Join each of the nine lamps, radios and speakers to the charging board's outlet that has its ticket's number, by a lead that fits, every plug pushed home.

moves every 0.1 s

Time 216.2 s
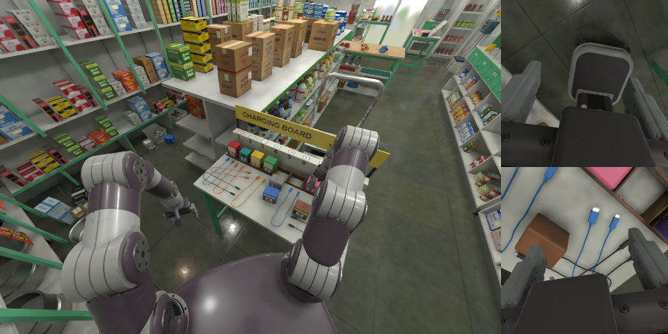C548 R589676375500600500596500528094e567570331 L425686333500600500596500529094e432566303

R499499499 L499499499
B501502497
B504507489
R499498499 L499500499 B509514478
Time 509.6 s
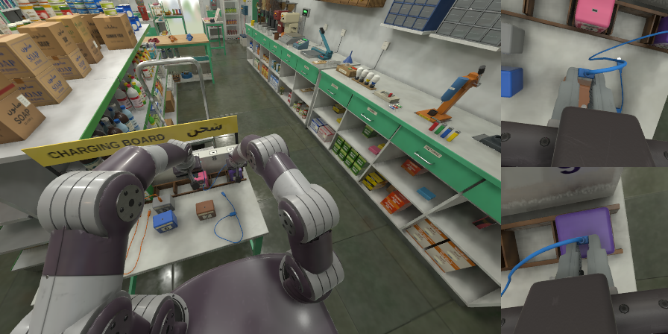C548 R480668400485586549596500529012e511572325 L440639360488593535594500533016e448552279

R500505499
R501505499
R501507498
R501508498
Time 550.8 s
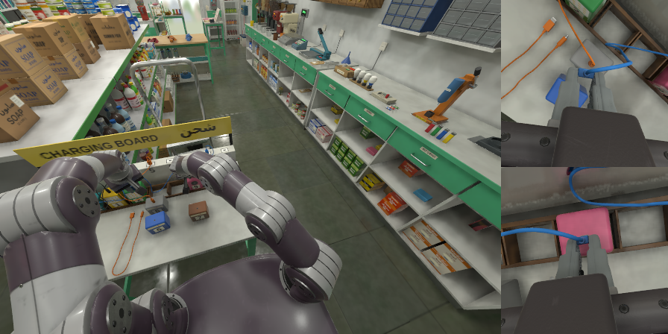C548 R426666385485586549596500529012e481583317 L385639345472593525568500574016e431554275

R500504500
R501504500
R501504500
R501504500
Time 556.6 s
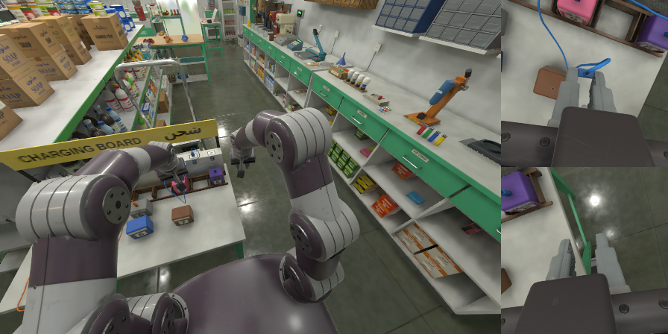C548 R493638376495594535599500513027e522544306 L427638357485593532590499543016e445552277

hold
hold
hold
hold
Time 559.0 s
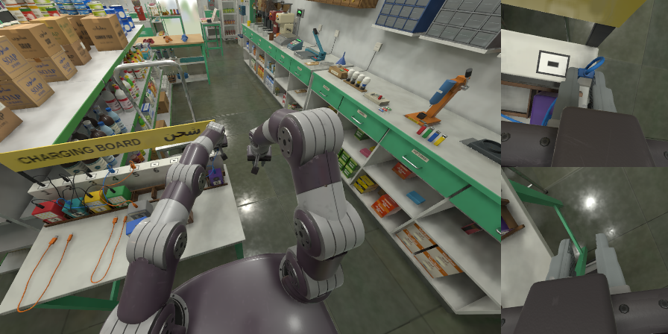C548 R510640381501594535600500497027e526545307 L457651415485586549596500529016e457591319

L485499494
L483499494
L483499494
L485499494
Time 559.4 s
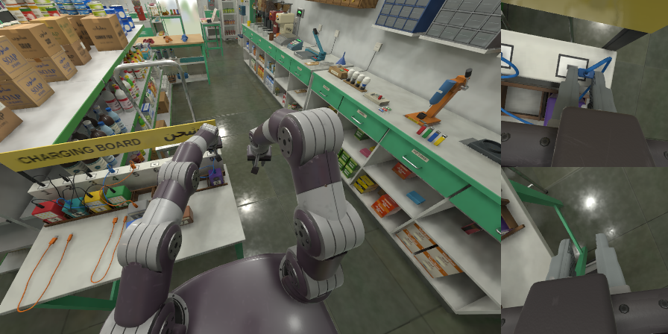C548 R510640382501594535600500497027e526545307 L450651413485586549596500529016e453587317

L490500495
L495499497
hold
L499498499
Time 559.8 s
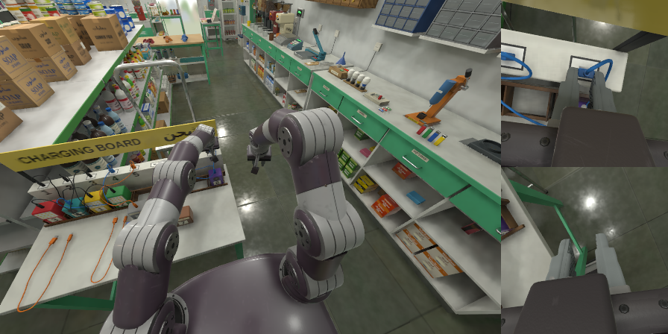C548 R510640382501594535600500497027e526545307 L447651412485586549596500529016e452585316

hold
hold
hold
L500500499
L499501500
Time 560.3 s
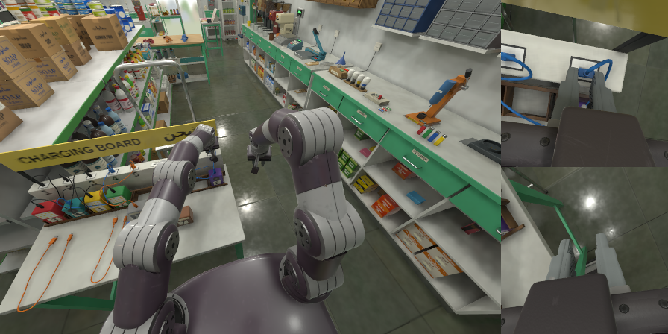C548 R510640382501594535600500497027e526545307 L447651413485586549596500529016e452586317

L499501501
L499501500
L500502500
L500503499
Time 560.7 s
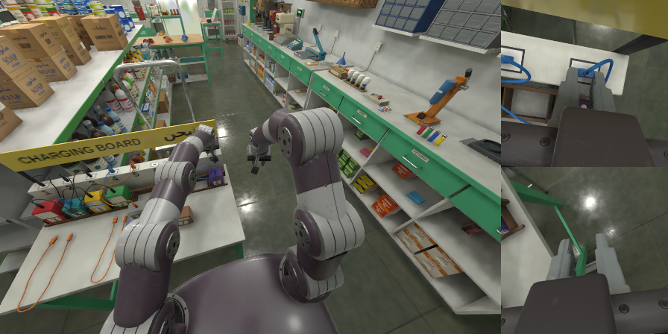C548 R510640382501594535600500497027e526545307 L447653413485586549596500529016e452587317

L500504499
L500504498
L500504498
L500506498
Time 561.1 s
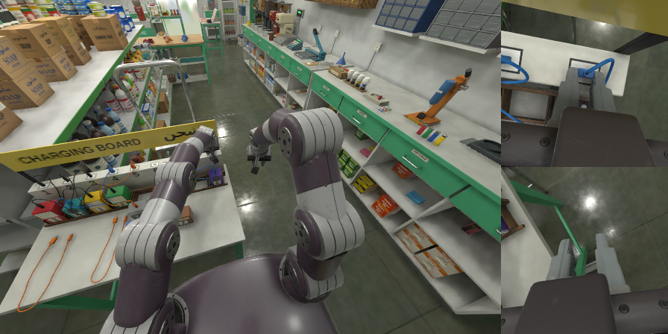C548 R510640382501594535600500497027e526545308 L447654414485585550596500529016e452588318

L500507498
L500508498
L499510498
L499511498
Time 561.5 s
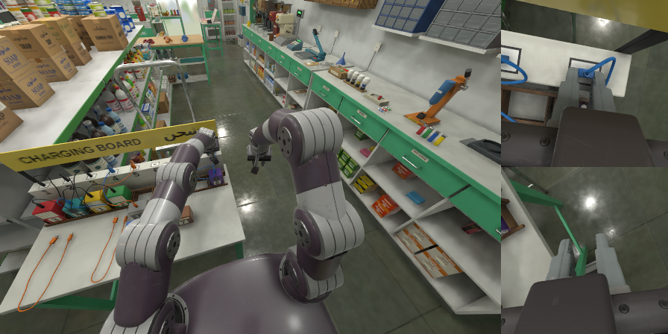C548 R510640382501594535600500497027e526545308 L447655414485585550596499529016e452588318

hold
hold
L500505498
L500504498
hold
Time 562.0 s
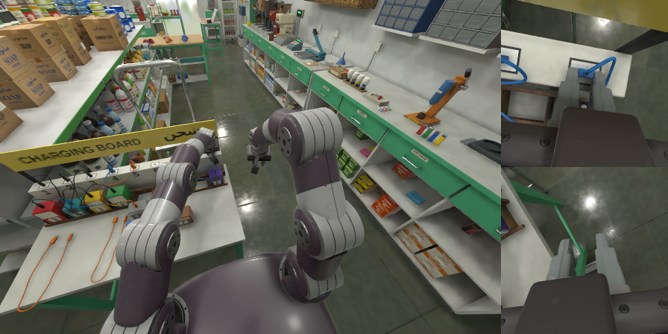C548 R510640382501594535600500497027e526545308 L447655414485585550596500529016e452589318

hold
L500501498499501500515
R499499498 L500500498
R495499496500498500500 L500497498
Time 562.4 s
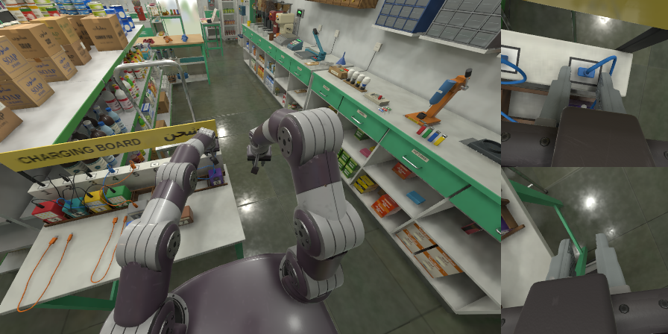C548 R510640382501594535600500497027e526545307 L447656413485586549596500528031e452588318

R488498490500496500500 L500495496
R470497478499491500500 L502487490
R457496469498487500500 L504477482
R464496474498489500500 L507470473
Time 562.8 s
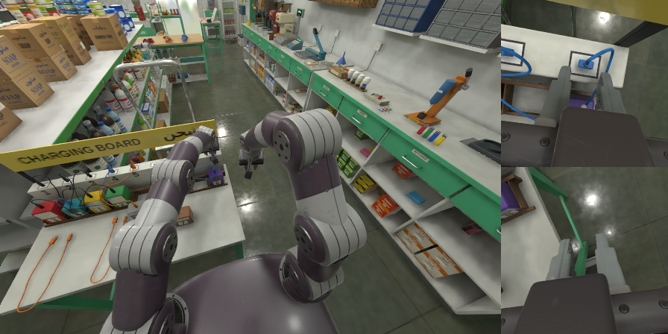C548 R499639374497594534600500509027e523543303 L448651410485586550596500528031e452582314

R480498484499494501500 L509469466
R493500493499498501500 L512477461
R498499498 L511486457498501502500
L503494456496506508500
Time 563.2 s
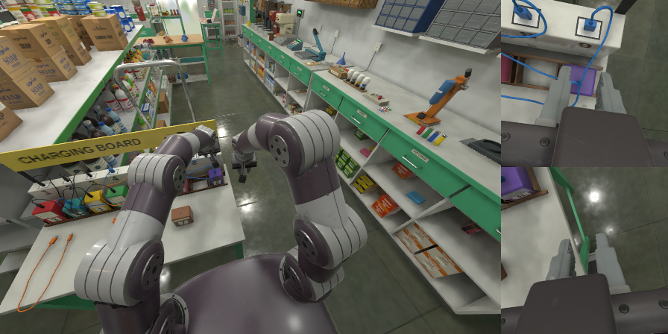C548 R493639370495594533599500514027e522543302 L452641394485585550596501528031e454565301

L493499458493513515500
L480501463488521525500
R500500499 L469502469485529534500
L465503472482533538500
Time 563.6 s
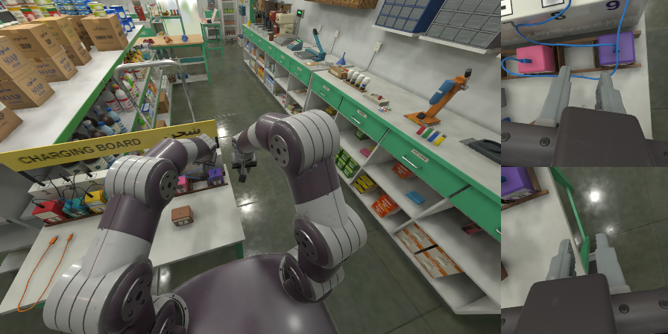C548 R493639370495594532599500514027e522543302 L445641379470584545593536496031e454559293

L465503472481535539500
L469502472480536538500
L473503473479537538500
L477503475479537537500
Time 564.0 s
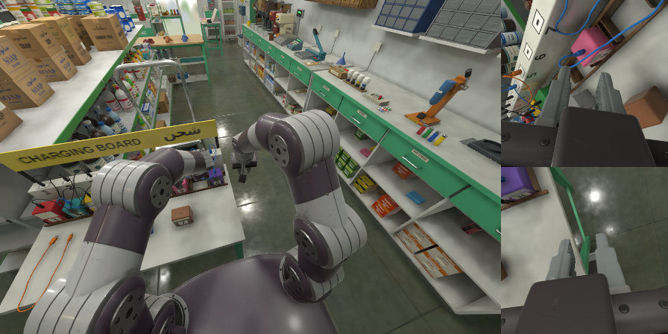C548 R493639370495594532599500514027e522543302 L432643367449574544544566440031e454557288

L481503477479537537500
L487503478479538536500
L492503479479539536500
L498503481480538534500
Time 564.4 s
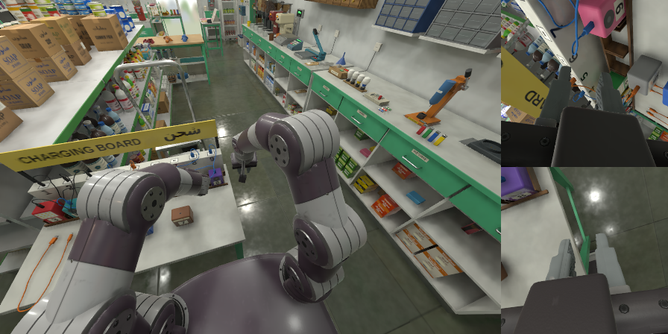C548 R493639370495594532599500514027e522543302 L425644358442560555468546417031e453556282

L502503482481537533500
L505502486484531527500
L505501490488524520500
L504501494493515512500
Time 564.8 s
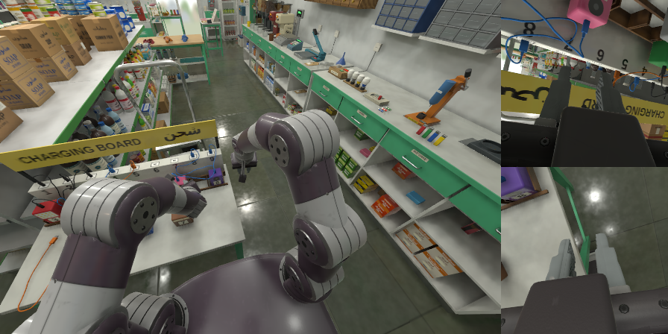C548 R493639371495594532599500514027e522543302 L427645352449553568422504438031e452555278

L502500497498507505500
hold
L500499499500500500500
hold
hold
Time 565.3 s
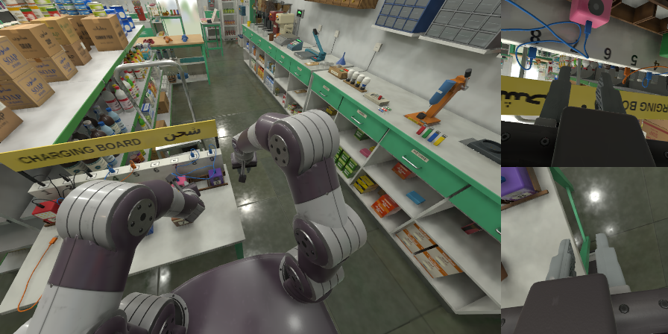C548 R493639370495594532599500514027e522543302 L427646351451552570418499443031e452555277

hold
B500504500
B499511500
L499500498 B498519500
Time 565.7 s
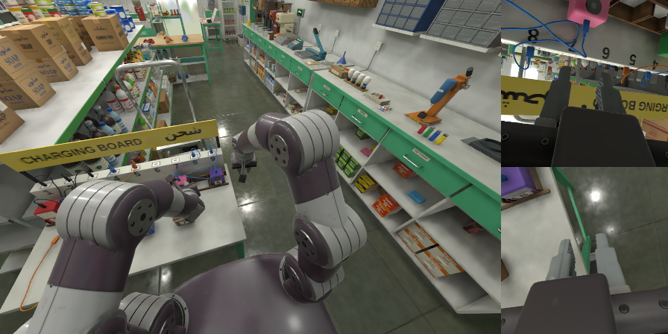C548 R493639370495594532599501514027e521543302 L427646351451552570418499443031e451555277

B497527500
B496534500
B496541500
B495548500
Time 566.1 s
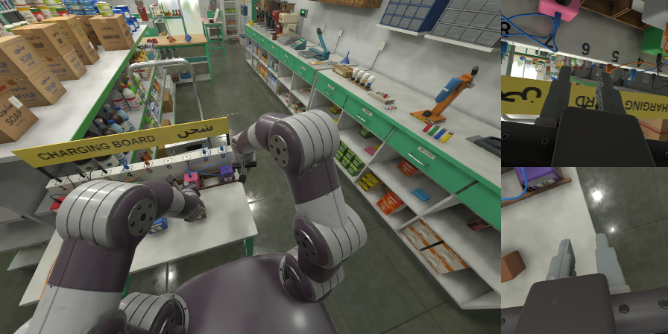C548 R493639370495594532599501514027e523543303 L427646351451552570418499443031e453555278

B495554500
B494559500
B494563500
B493566500
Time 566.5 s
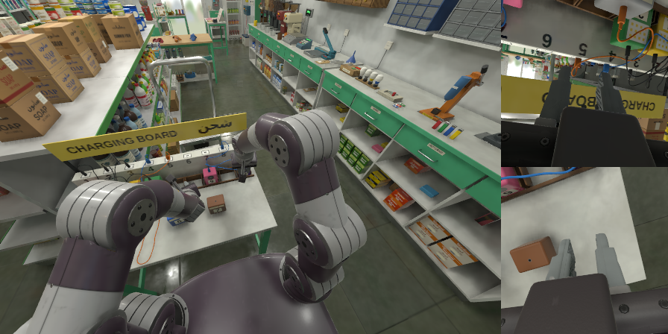C548 R493639370495594533599500514027e525543303 L427646351451552570418499443031e455555278

B493569500
B493571500
B493571501
B493571501
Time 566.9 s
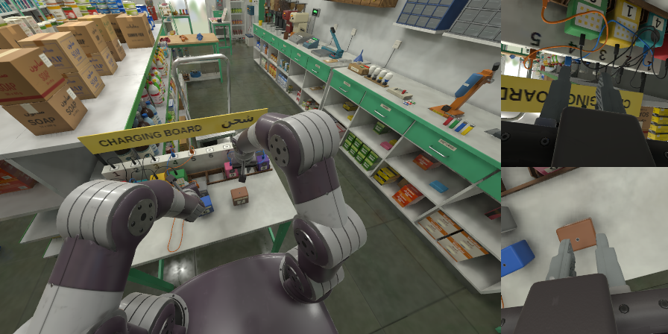C548 R493639370495594532599500514027e525543304 L427646351451552570418499443031e455555278

B493570500
B493568500
B493566500
B494562500
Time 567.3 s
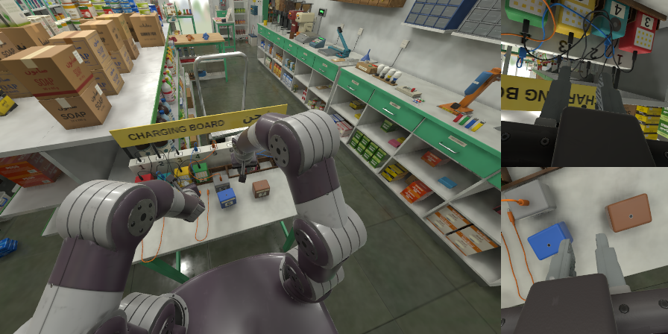C548 R494639370495594533599500514027e525543304 L427646351451552570418500443031e455555278

B494557500
B495551500
B496546500
B496540500
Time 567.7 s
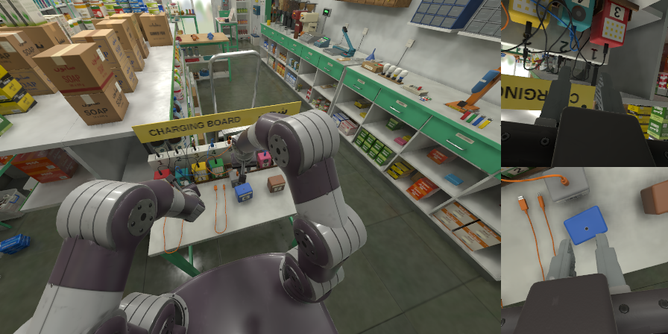C548 R494639371495594533599500514027e524543303 L427646351451552570418500443031e454555278

B496533500
B497525500
B499517500
B499509500
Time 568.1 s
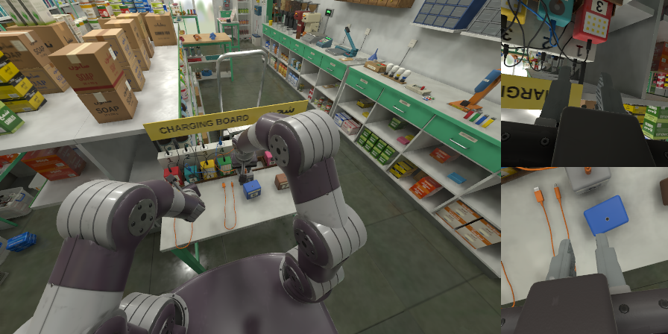C548 R494639371495594533599500514027e523543303 L428646352451552570418500443031e453555278

hold
hold
hold
hold
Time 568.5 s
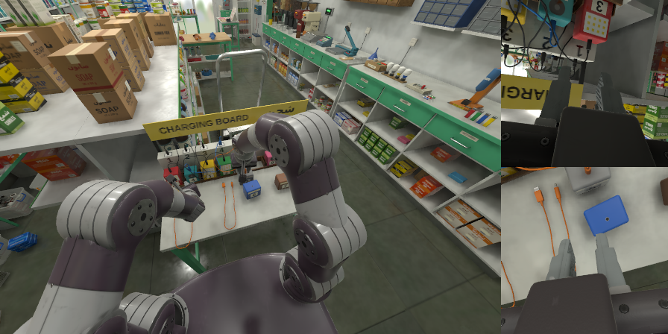C548 R493639370495594532599500514027e521543302 L427646351451552570418499443031e451555277

hold
L505505504500502500519
L513512511500504500500
L523523523501507500500
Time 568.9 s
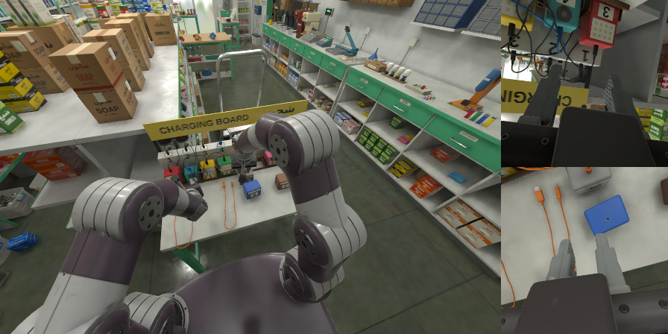C548 R493639371495594533599500514027e522543302 L431650355454552572416499446050e453558280

L532533533501510500500
L539540539501512500500
L543543542501513500500
L545545542501514500500
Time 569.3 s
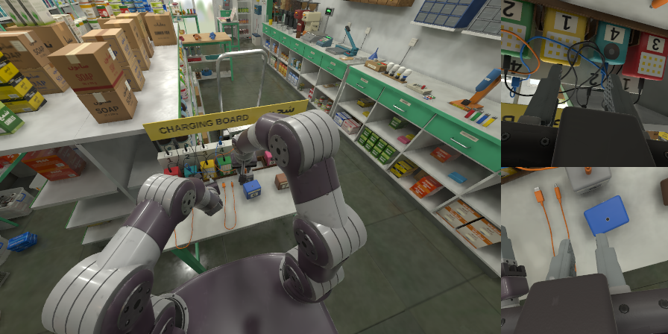C548 R493639370495594533599500514027e522543302 L447668373466551579408499460050e459574294

L544543540502514499500
L538538535502513499500
L531532529501511500500
L521519518501508500500
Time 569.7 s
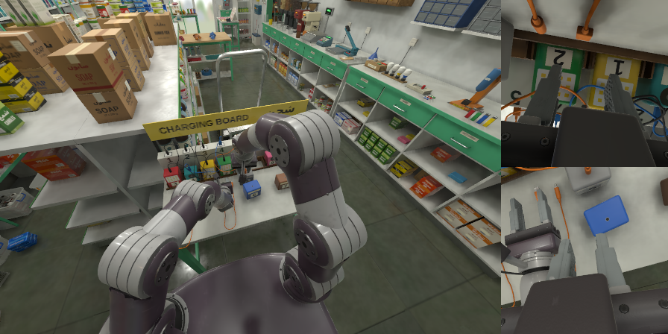C548 R493639370495594533599500514027e522543302 L462684387478550584403499475050e465593305

L511509508
L505502502500502499500
L501500500
hold
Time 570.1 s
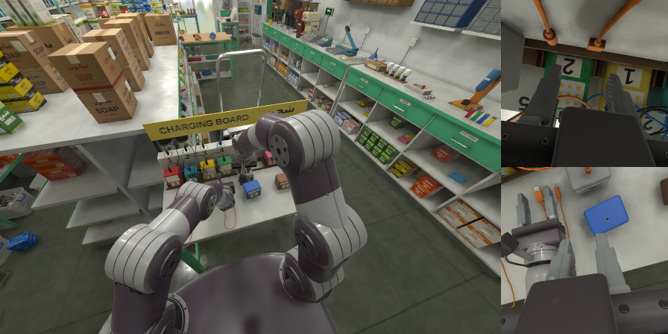C548 R493639370495594533599500514027e522543302 L463685389481550584402500478050e465596306

hold
L499501499501500500479
L498504498501499500500
L496508498500498500500
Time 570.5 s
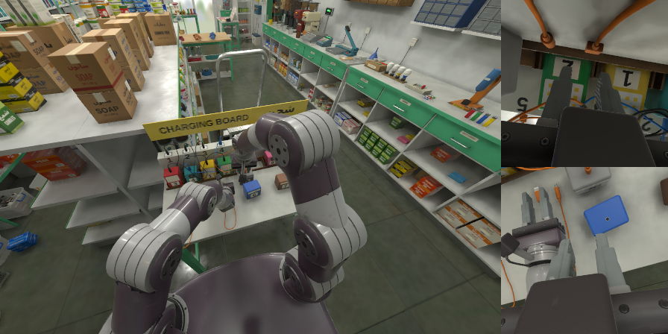C548 R493639370495594532599500514027e522543302 L463686388480550585403500477029e465597306

L496511498500498500500
L497512498
L499511499
L499507499
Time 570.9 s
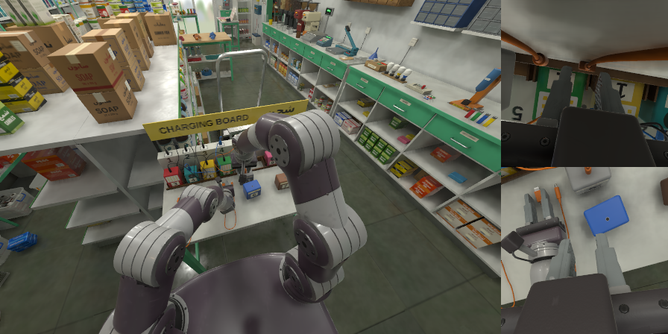C548 R493639370495594532599500514027e522543302 L462692388479550584403500475029e465602307

L500504498
L500502499
L500502499
hold
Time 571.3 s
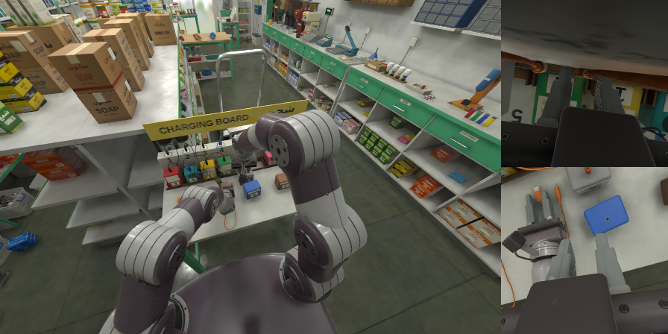C548 R493639370495594532599500514027e522543302 L462693388479550584403500475029e465603307

hold
L500500499500500500471
hold
hold
hold
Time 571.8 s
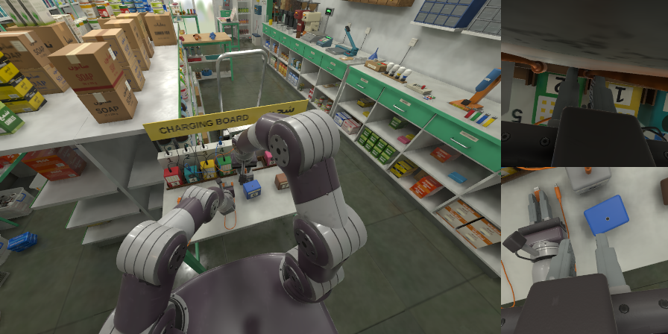C548 R493639370495594533599500514027e522543302 L462693388478549584403500475016e466603308

hold
hold
L501495496
L501489492500499499500
L499481486500497498500
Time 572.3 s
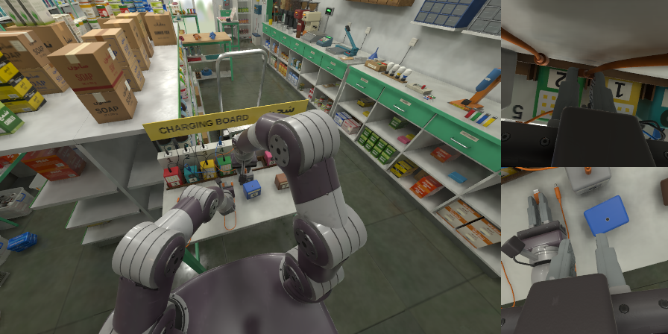C548 R493639370495594532599500514027e522543302 L462690386478550584403501474016e466601306

L495478481500493495500
L484477480500484489500
L471479480500474483500
L460483480501464476500
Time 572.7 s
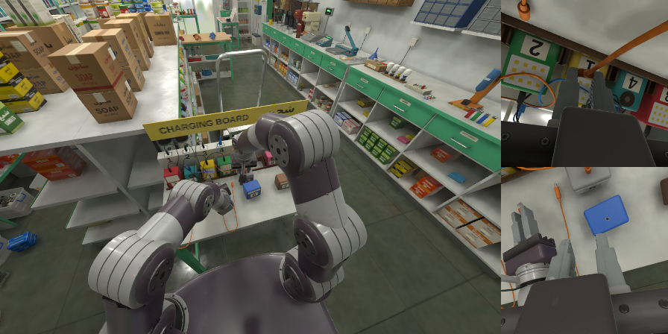C548 R493639370495594532599500514027e522543302 L454681377466555576416519449016e465590302

R500499500500499499512 L455486482503457472500
R501500501500495496500 L457487483504454469500
R503503503501489491500 L462487485506453468500
R506506507501479483500 L468487487508453468500
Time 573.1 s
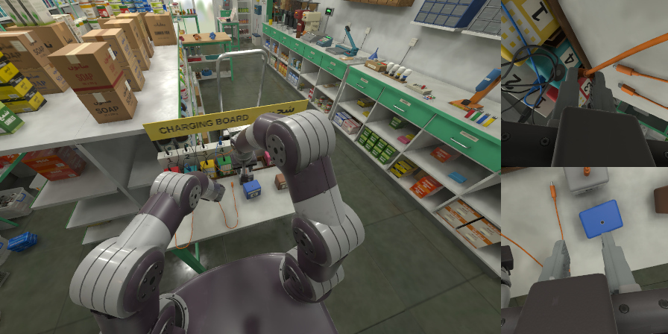C548 R494640372500595533596491526039e521544303 L437676371451570553481550416016e459580301

R509508511501469476500 L473487488510453468500
R510510514501462470500 L480487490511454469500
R510512515501457467500 L486487492512454469500
R508513514501456465500 L491487493513454469500
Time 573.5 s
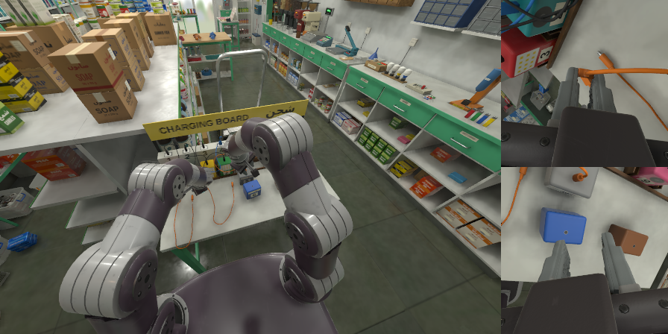C548 R498644377519591538563459567039e515548308 L430671368455582535550556434016e452572301

R505513512502455465500 L494488493515454469500
R500512511502455466500 L497488494516454470500
R496512509502455466500 L499488495516455471500
R490513507503455466500 L500488495515458472500
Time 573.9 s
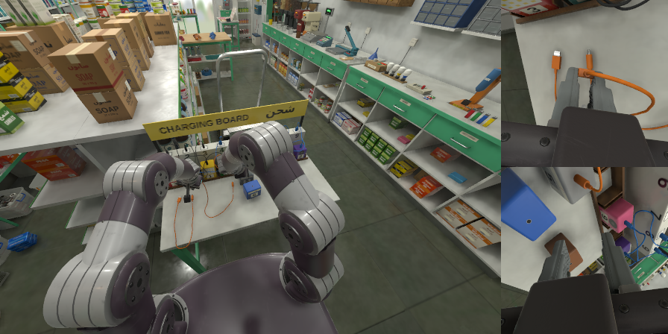C548 R499650382531577556484446582039e508555311 L428667365472591531595531496016e446566297

R483513505504454467500 L500490496514463476500
R476513503504454467500 L500493496510473482500
R469514501505455468500 L500495497507483489500
R464517500506455470500 L500497499504491494500
